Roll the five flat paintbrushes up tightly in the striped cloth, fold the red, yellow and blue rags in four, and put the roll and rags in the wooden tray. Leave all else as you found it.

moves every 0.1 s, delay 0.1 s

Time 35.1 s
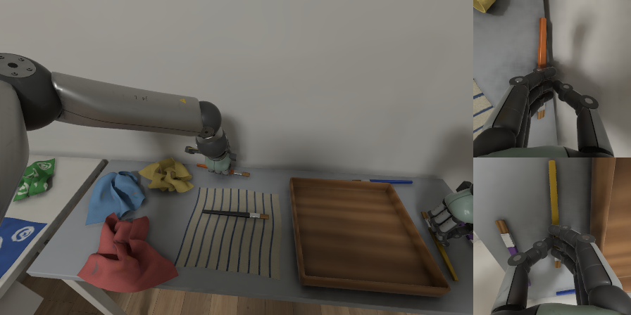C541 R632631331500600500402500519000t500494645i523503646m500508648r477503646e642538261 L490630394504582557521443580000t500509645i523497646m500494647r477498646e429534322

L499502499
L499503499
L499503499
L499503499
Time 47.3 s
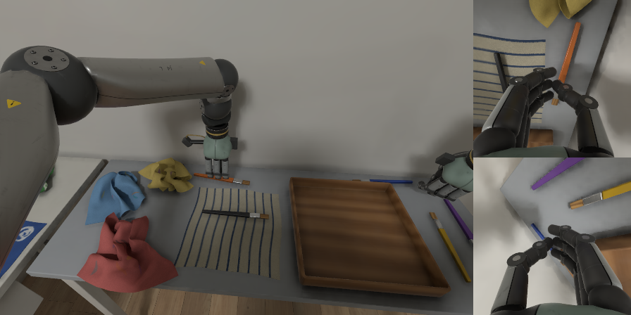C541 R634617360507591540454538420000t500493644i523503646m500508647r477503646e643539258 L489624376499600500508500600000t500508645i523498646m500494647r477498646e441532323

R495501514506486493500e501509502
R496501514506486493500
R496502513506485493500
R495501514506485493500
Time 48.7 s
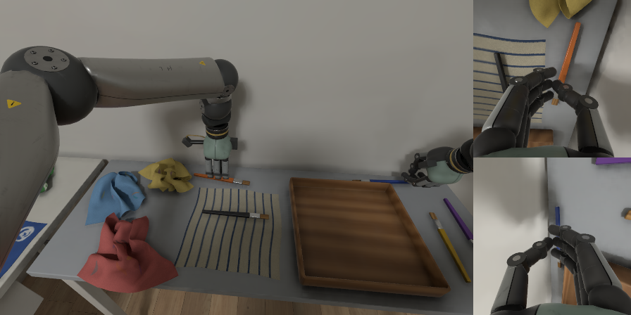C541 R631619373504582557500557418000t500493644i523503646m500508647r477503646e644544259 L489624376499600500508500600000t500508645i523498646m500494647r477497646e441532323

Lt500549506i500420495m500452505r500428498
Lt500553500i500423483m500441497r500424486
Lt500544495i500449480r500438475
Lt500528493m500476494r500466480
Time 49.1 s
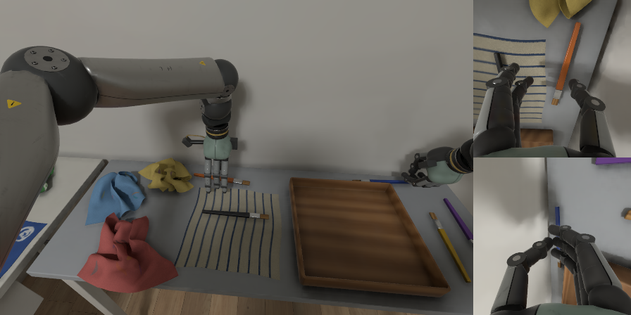C541 R631619373504582557500557418000t500493644i523503646m500508647r477503646e644544259 L489624376499600500508500600079t500547652i523426648m500450653r477432650e441532323

Lt500516495i500487491
Li500491493r500494495
Lt500503498m500501499
R499500501 L499500500t500497499m500505500
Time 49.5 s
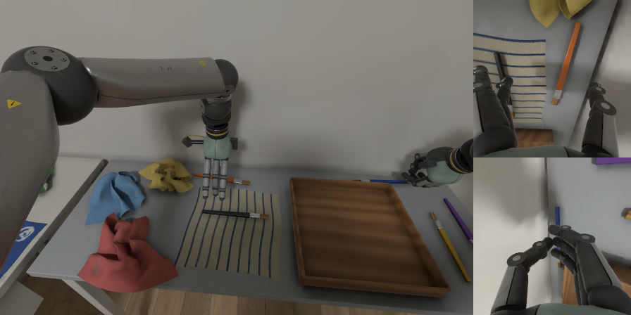C541 R631619373504582557500557418000t500493644i523503646m500508647r477503646e644544259 L489624376499600500508500600126t500573646i523400632m500426647r477399630e441532323

R499501504 L500501501500501500500t500493499m500508499e508499500
R499504510 L501503503499503500500t500491499m500509499e513500500
R499506514 L502504506499504500500t500490499m500510499e515502500
R500509514500500499500 L501505507499505499500t500491500m500510500e515504501
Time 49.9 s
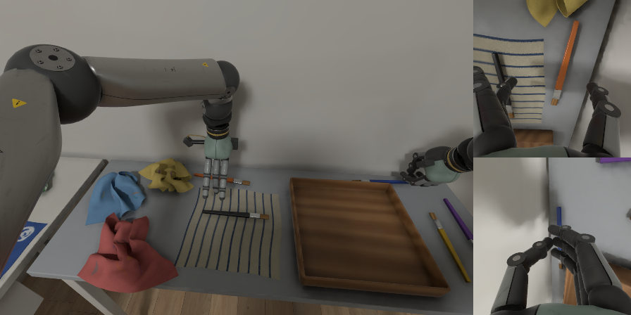C541 R631620375504582557500557418000t500493644i523503646m500508647r477503646e643544261 L490625377499600499510501599114t500567645i523398629m500435647r477398629e444532323

R500510512 L501505506499505499500t500493500m500510500
R500513508 L501505505499504500500t500494500m500511500
R499513505 L502504505499504500500t500494500m500511500
R500511502 L501503504499503500500t500493500m500511496
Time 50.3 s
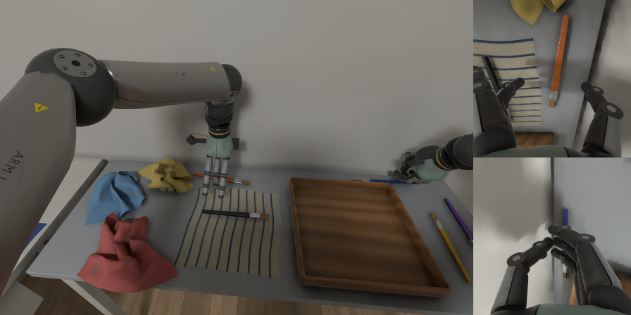C541 R631625381505582557501557418000t500493644i523503646m500508647r477503646e640544267 L491627380500600497517503599092t500558645i523398629m500448646r477398629e449533323

R499506501 L501502502500502500500t500492499m500511491
R499502500 Lt500491499m500511487
Lt500491497m500510488
Lt500491494m500510493
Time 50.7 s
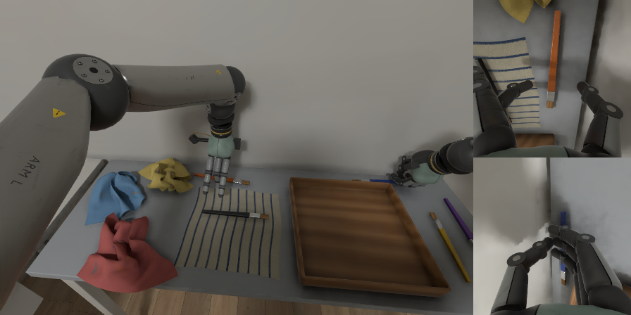C541 R631629382505582557501557418000t500493644i523503646m500508647r477503646e639546269 L491628382499600497520503598069t500550645i523398629m500464638r477398629e452535323

L499499499t500491491m500510497
Lt500491488m500506499
Lt500491489m500506499
Lt500490493m500504500
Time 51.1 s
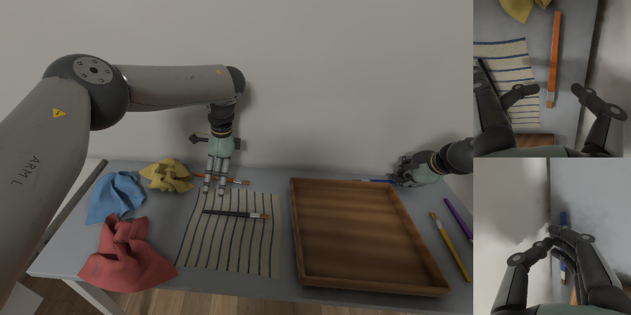C541 R631629382505582557501557418000t500493644i523503646m500508647r477503646e640546269 L491628382499600497520503598045t500538636i523398629m500475631r477398629e452535323

Lt500492497
R499500499 Lt500493499
R499501499 Lt500494501
R499501499 Lt500496500m500502499
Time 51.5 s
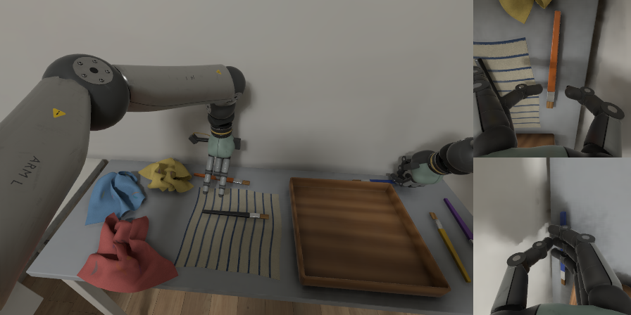C541 R631629382505582557501557418000t500493644i523503646m500508647r477503646e640546269 L491628382499600497520503598031t500528628i523398629m500478631r477398629e452535323

R499501499 Lt500496499i500503502m500505498r500504504
R499502499 Lt500499500i500500499m500499500r500499500
R499502499 Li500499499m500498501
R499501499 Lt500500501
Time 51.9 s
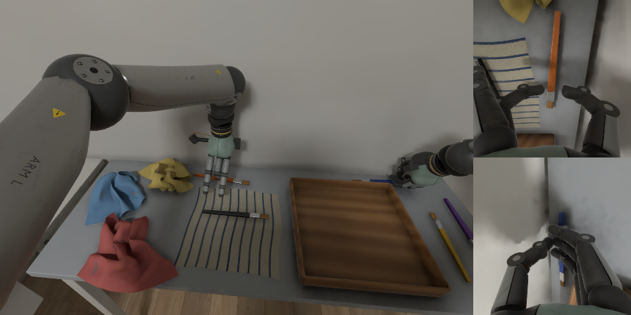C541 R631630382505582557501557418000t500493644i523503646m500508647r477503646e639546269 L491628382499600497520503598024t500524628i523400631m500481630r477399630e452535323

R499501499
R499501498
R499502498
R499498499
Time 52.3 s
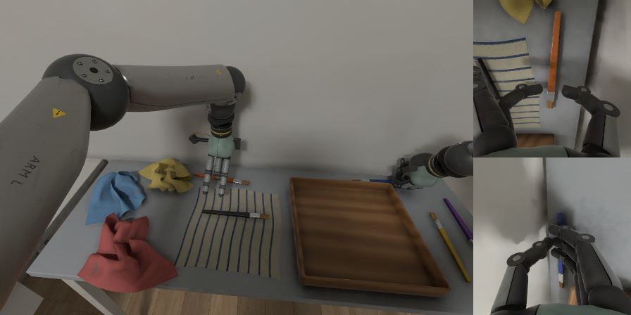C541 R631631382505582557501557418000t500493644i523503646m500507647r477503646e640547269 L491628382499600497520503598027t500524629i523397629m500479631r477399630e452535323

hold
hold
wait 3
R500499499
R503500498499500501500
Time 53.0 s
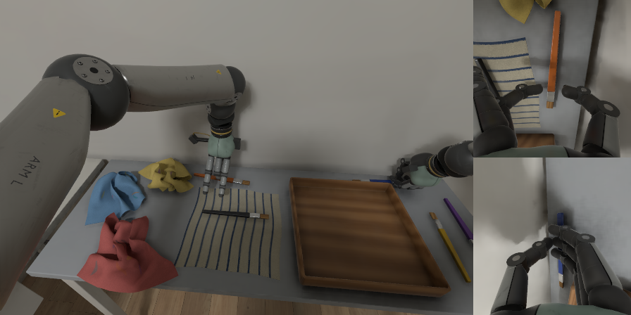C541 R631631382505582557501557418000t500493644i523503646m500507647r477503646e640547269 L491628382499600497520503598027t500524629i523397629m500479631r477399630e452535323

R507500497
R510500496498501501500t500502499
R511500496497501501500
R512500496497501500500m500499500
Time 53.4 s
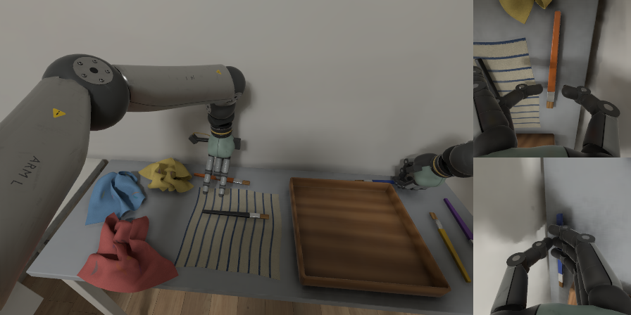C541 R634631381504583556499556417000t500493644i523503646m500506647r477503646e640547269 L491628382499600497520503598027t500524629i523397629m500479631r477399630e452535323

R511501495497501500500
R512501495496501501500
R512501495496501501500
R512501495497501501500t500502499
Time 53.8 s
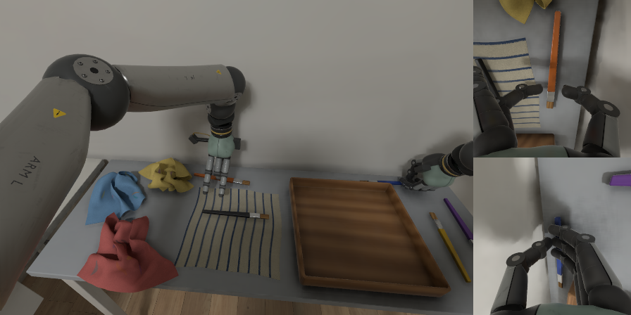C541 R639631380504586552498552414000t500492645i523503646m500506646r477503646e639547269 L491628382499600497520503598027t500524629i523397629m500479631r477399630e452535323

R513502494497501500500
R513502493496501500500
R512502493496501501500m500501500
R511502493497501501500
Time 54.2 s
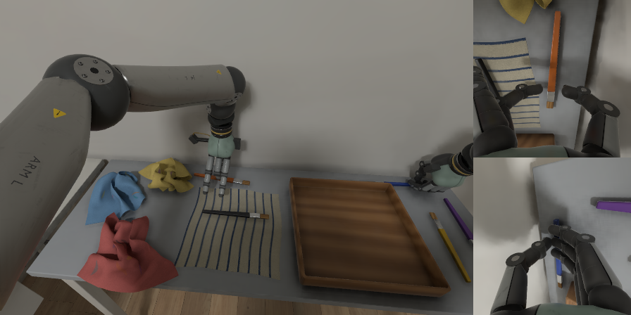C541 R645632378504588547496547412000t500491645i523503646m500505646r477503646e639546270 L491628382499600497520503598027t500524629i523397629m500479631r477399630e452535323

R511502492496501500500
R512502491496501500500t500502499m500502501
R511503491496501501500
R511503491496501501500
